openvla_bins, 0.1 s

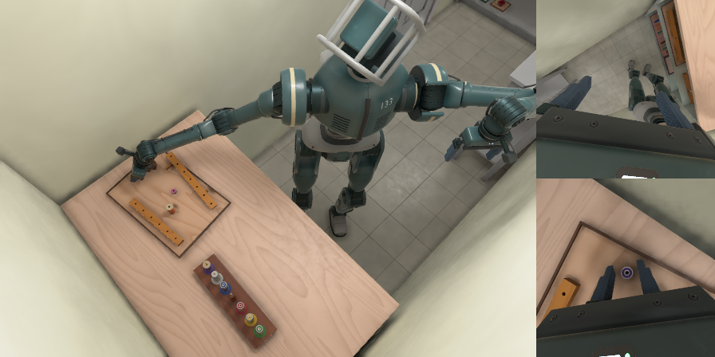R -541 -16 1566, -49 40 78, -1 -89 45, 37. L 575 -64 1108, 1 45 89, -100 4 0, 110. Base. Camera 1421, -1 -45 -89

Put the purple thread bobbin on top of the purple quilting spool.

128 129 131 128 128 128 74 128 128 128 128 128 128 255 128 128 128
